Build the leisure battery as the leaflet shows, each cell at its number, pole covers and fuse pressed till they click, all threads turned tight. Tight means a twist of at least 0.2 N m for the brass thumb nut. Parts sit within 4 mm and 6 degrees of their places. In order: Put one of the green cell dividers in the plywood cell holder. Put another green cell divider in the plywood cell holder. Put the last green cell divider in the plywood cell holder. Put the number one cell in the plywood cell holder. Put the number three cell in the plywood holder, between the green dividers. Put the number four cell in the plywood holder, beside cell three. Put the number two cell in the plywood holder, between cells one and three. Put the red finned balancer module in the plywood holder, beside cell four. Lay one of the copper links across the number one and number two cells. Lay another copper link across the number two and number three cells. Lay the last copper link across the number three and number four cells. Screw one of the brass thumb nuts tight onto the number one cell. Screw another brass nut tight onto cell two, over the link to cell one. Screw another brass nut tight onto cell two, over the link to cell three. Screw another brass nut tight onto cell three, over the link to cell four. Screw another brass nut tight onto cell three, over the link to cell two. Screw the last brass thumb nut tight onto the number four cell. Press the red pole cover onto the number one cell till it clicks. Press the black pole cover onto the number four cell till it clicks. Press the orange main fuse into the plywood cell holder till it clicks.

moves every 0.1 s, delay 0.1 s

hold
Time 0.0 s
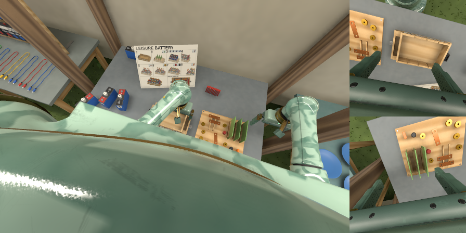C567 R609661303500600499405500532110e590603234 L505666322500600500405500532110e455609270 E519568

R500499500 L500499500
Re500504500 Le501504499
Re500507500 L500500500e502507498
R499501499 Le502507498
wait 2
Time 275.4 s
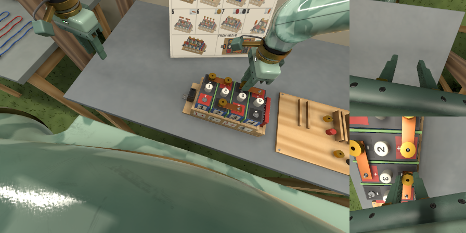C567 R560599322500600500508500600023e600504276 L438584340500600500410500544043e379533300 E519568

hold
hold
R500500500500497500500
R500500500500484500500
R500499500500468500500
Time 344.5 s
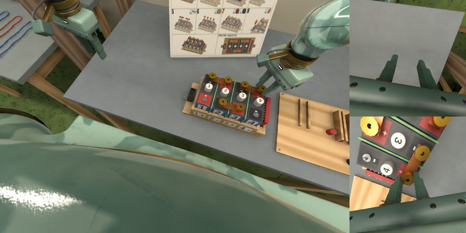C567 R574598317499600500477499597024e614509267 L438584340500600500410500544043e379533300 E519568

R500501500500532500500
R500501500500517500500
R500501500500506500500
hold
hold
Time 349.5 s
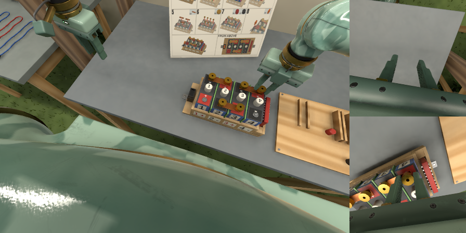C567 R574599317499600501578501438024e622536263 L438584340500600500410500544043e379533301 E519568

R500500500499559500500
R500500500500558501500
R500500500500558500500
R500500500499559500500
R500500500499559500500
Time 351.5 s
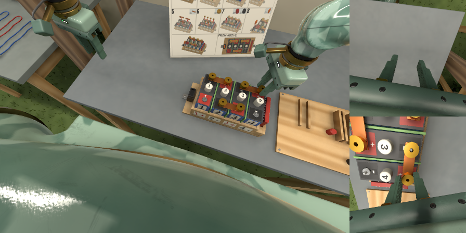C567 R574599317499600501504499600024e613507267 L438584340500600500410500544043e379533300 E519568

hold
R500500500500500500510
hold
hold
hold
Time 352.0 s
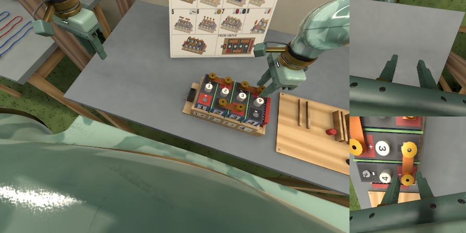C567 R574599317499600501506499600034e612507267 L438584340500600500410500544043e379533300 E519568

R500500499500491500500
R500500499500475500500
R500500499500461500500
R500499500500451500500
R500499500501446500500
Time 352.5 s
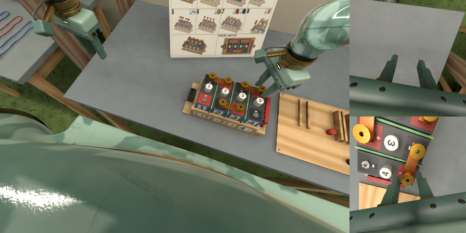C567 R574599317499600500474500596034e614510267 L438584340500600500410500544043e379533300 E519568

R500500500501445500500
R500500499500443500500
R500500499500443500500
R500500500500444500500
R500500500501445500500
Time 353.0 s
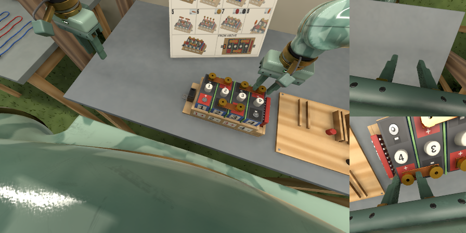C567 R574599317499600500404499527034e618518265 L438584340500600500410500544043e379533300 E519568

R500499500501444500500
R500499499501444500500
R500500499500444499500e502509499
R500500499500444499500
R499499500501444500500
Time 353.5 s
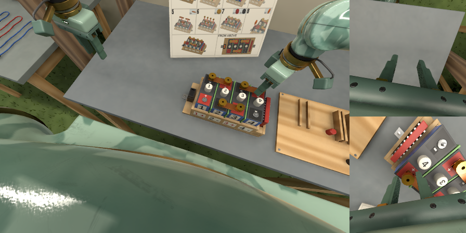C567 R574599317499600500428500431034e620525264 L438584340500600500410500544043e378533300 E519568

R500500500501444500500
R500500500500444500500
R500500500500444500500
R500500499501444500500
R500500499501444500500
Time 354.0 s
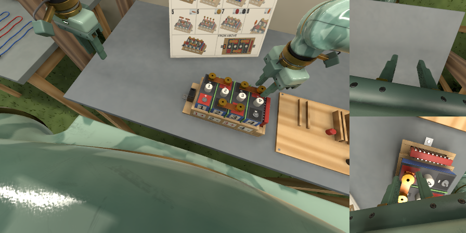C567 R574599317499600500523500403034e621532263 L438584340500600500410500544043e379533300 E519568

R500500499501444499500
R500500500501444499500
R500499500500444500500
R500499500500444500500e500508499
R500500499501445500500
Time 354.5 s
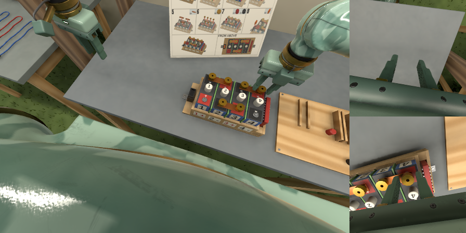C567 R574599317499600500596501471034e622539262 L438584340500600500410500544043e379533300 E519568

R500500499501444500500
R500500499500450500500
R499500500500461500500
R499499500501476500500
R500499500501489500500
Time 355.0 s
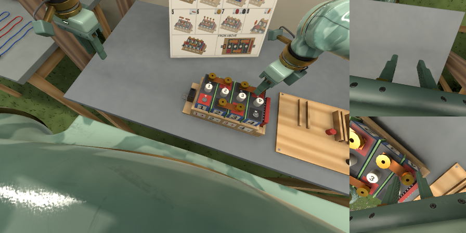C567 R574599317499600500581501559034e621543262 L438584340500600500410500544043e378533300 E519568

hold
hold
R500500499500501500466
hold
hold
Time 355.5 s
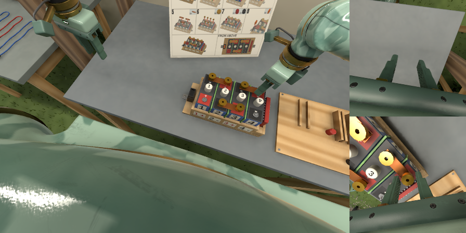C567 R574599317499600501575500567024e621544261 L438584340500600500410500544043e379533300 E519568

hold
R500500500499508500500
R500500500499524500500
R500500500500539500500
R500500499500549500500
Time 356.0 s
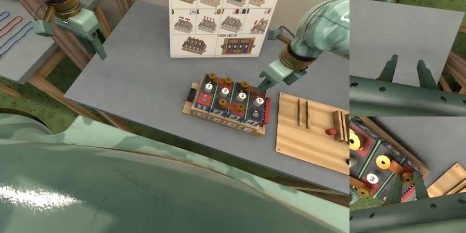C567 R574599317499600500588501547024e621543262 L438584340500600500410500544043e379533300 E519568

R500500499500554500500
R500500499499555500500
R500500499499556501500
R500500499500556501500
R500500500500555500500
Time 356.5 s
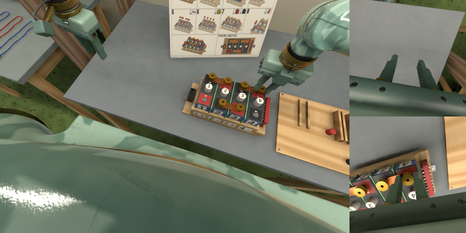C567 R574599317499600500587501451024e622538262 L438584340500600500410500544043e379533300 E519568

R499500500499555500500
R499500500499556500500
R499500500500556500500e498485503
R500500500500556501500
R500500500500556501500
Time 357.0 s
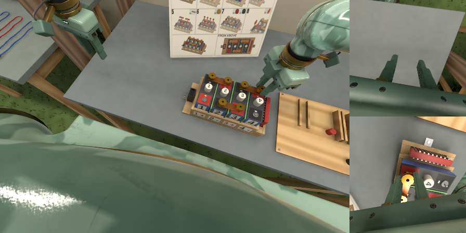C567 R574599317500600501503501400024e621531263 L438584340500600500410500544043e378533300 E519568

R500500500500556500500
R499500500499556500500
R499500500499556500500
R500500500500556500500
R500500500500556501500
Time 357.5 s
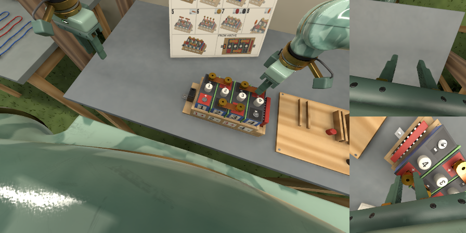C567 R574599317500600500415500447024e620524264 L438584340500600500410500544043e378533300 E519568

R500500500500555501500
R500500500500556501500
R500500500499556501500e494484503
R500500499499556501500
R500500499500556500500
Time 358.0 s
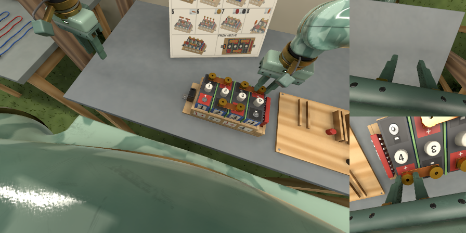C567 R574599317499600500411499546023e618517265 L438584340500600500410500544043e379533300 E519568

R500500499500555500500
R499500500499556500500
R499500500499550500500
R499500500500539500500
R500500500500524500500
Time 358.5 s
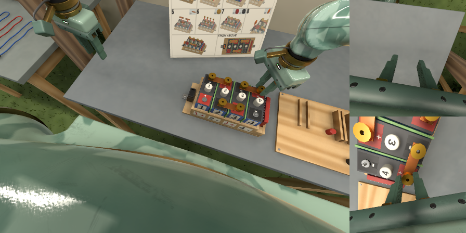C567 R574599317500600501487499599023e614510267 L438584340500600500410500544043e379533301 E519568

R500500500500511500500
hold
hold
R499500500500499500511
hold
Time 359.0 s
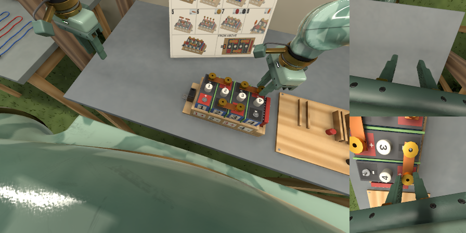C567 R574599317500600501503499600023e613508267 L438584340500600500410500544043e378533300 E519568

hold
hold
R501499499500497500500
R500500499500484500500
R500500500500468500500
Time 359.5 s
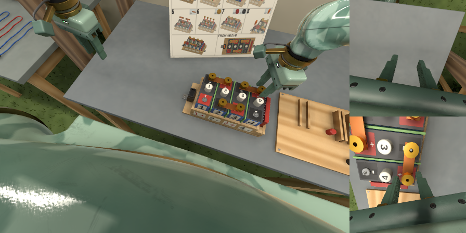C567 R574599317500600501498499600034e613508267 L438584340500600500410500544043e379533300 E519568

R500500500500456500500
R500499500500448500500
R500499499501445500500
R500500499501444500500
R500500499500444500500
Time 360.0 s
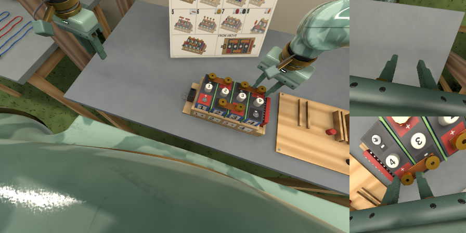C567 R574599317499600501421499561034e617515266 L438584340500600500410500544043e379533300 E519568

R500500500500444500500
R500500500500444500500
R500500500500444500500
R500499500501444500500e503509498
R500499499501444500500
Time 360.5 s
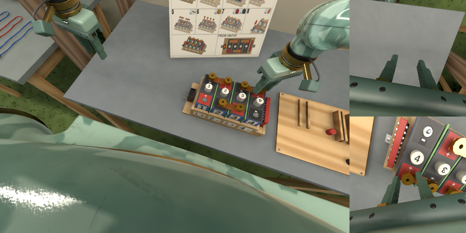C567 R574599317499600500407499462034e619523265 L438584340500600500410500544043e378533300 E519568

R500500499501444500500
R500500499500444499500
R500500500500444499500
R499500500501444500500
R500500500501444500500
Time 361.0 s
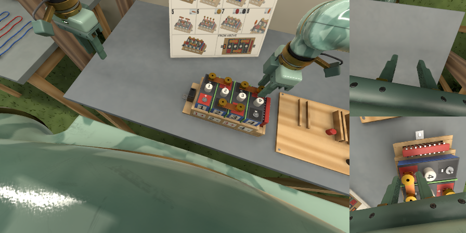C567 R574599317499600500486500401034e621529264 L438584340500600500410500544043e379533300 E519568

R500499499501444500500
R500499499500445500500
R500500500500444499500
R500500500501444499500
R500500500501443500500
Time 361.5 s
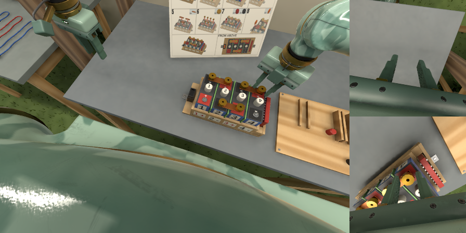C567 R574599317500600500578500437034e621535263 L438584340500600500410500544043e379533300 E519568

R500499499500444500500
R500499499500444500500
R499500500501444500500e500508499
R500500500501446500500
R500500500500456500500
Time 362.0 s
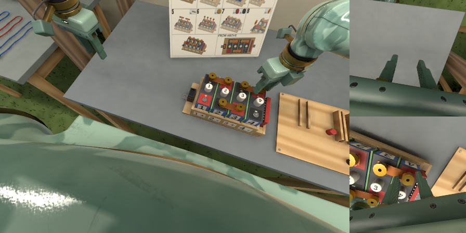C567 R574599317499600501593500536034e621541262 L438584340500600500410500544043e379533300 E519568

R500499499500468500500
R500499499500483500500
R500500499500494500500
hold
R500500500500500500466
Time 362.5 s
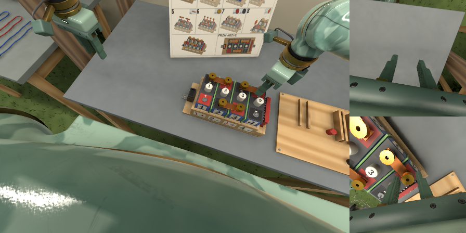C567 R574599317499600500572500569034e621544262 L438584340500600500410500544043e378533300 E519568

hold
hold
hold
R500499500500503500500
R500499500500516500500
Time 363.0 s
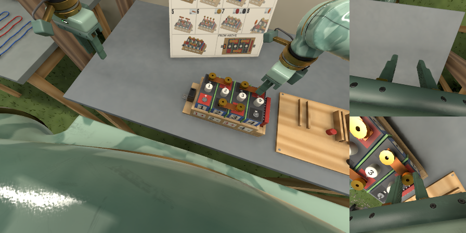C567 R574599317499600500572500569023e621544262 L438584340500600500410500544043e379533300 E519568

R500499500500532500500
R500499500500545500500
R500499500500553500500
R500499500500555500500
R500499500500556500500
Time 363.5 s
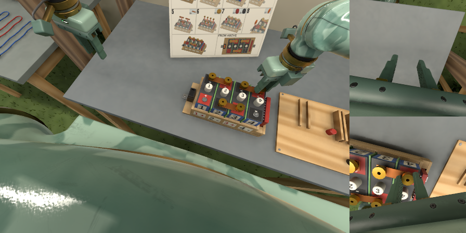C567 R574599317499600501600501503023e622540262 L438584340500600500410500544043e379533300 E519568

R500499500499556501500
R500499500499556501500
R500499500500556500500
R500499500500556500500
R500500500500557500500
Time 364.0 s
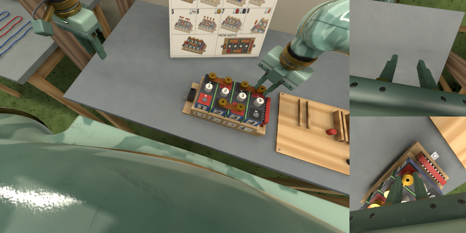C567 R574599317499600501554501416023e621534263 L438584340500600500410500544043e378533300 E519568

R500500500499556500500
R500500500499556501500
R500500500499556501500
R500500500499556500500
R500500500499556500500e496484503
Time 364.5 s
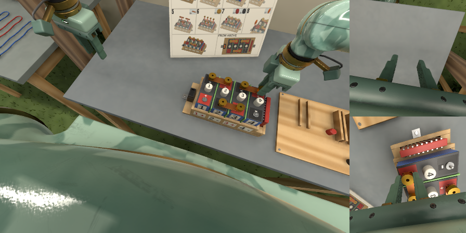C567 R574599317499600501454500411023e621529263 L438584340500600500410500544043e379533300 E519568

R500500500499556500500
R500500500499557500500
R500500500499557501500
R500500500500556501500
R500500500500556500500
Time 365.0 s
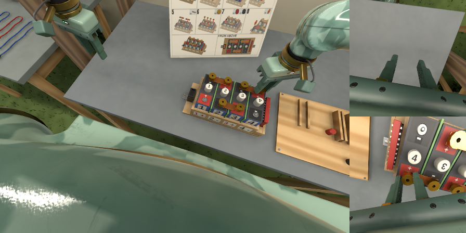C567 R574599317500600501400500494023e619521265 L438584340500600500410500544043e379533301 E519568

R500500500499556500500
R500500500499556501500
R500500500500556501500
R500500500500556500500
R500500500500555500500e490482504
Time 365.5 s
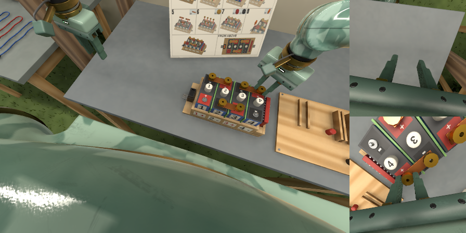C567 R574599317499600500445499583023e616515266 L438584340500600500410500544043e379533301 E519568

R500500500500545500500
R500500500500532500500
R500500500500517500500
hold
hold
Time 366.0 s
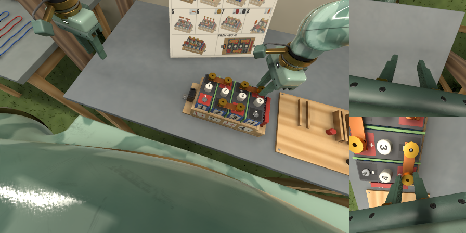C567 R574599317500600501502499600023e613508267 L438584340500600500410500544043e378533300 E519568

R500500500500500500511
hold
hold
hold
R500499499500497500500
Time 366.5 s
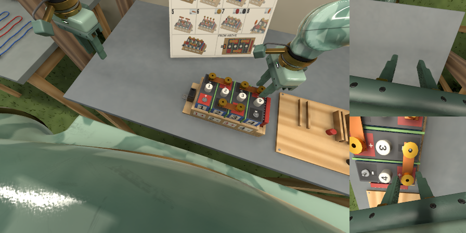C567 R574599317499600501503499600034e613508267 L438584340500600500410500544043e379533300 E519568

R500499499500483500500
R500500500500467500500
R499500500500455500500
R499500499500447500500
R500500499500444500500
